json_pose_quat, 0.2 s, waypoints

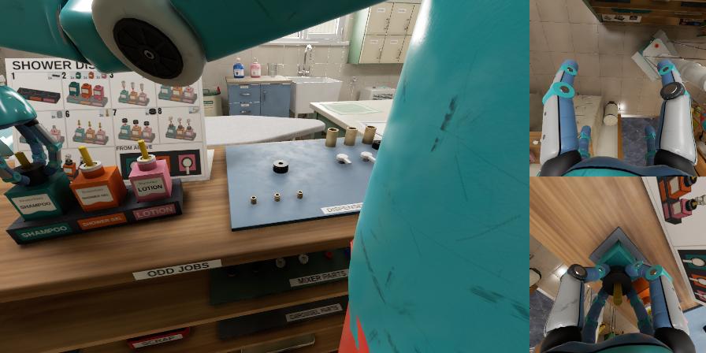R 603 -126 114, -1 1 -100, -63 -78 0, 34, tips 0 -24 123, 23 0 123, 0 23 123, -24 0 123. L 436 285 323, 0 0 -100, 0 -100 0, 126, tips 0 73 123, 73 0 123, 0 -73 123, -73 0 123. Base. Head -58 31. Camera 124 -76 281, 45 -73 -52, -85 -53 0
{"right": {"position": [0.603, -0.126, 0.114], "rotation": [0.002, -0.943, 0.332, 0.005], "gripper": 0.034, "thumb": [0.000, -0.024, 0.123], "index": [0.023, 0.000, 0.123], "middle": [0.000, 0.023, 0.123], "ring": [-0.024, 0.000, 0.123]}, "left": {"position": [0.436, 0.285, 0.323], "rotation": [0.000, 1.000, 0.000, -0.001], "gripper": 0.126, "thumb": [0.000, 0.073, 0.123], "index": [0.073, 0.000, 0.123], "middle": [0.000, -0.073, 0.123], "ring": [-0.073, 0.000, 0.123]}, "base": [0.000, 0.000, 0.000], "head": [-1.013, 0.541]}

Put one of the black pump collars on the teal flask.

{"right": {"position": [0.603, -0.126, 0.113], "rotation": [0.002, -0.957, 0.290, 0.005], "thumb": [0.000, -0.025, 0.123], "index": [0.024, 0.000, 0.123], "middle": [0.000, 0.024, 0.123], "ring": [-0.025, 0.000, 0.123]}, "left": {"position": [0.435, 0.285, 0.323]}, "head": [-1.007, 0.541]}
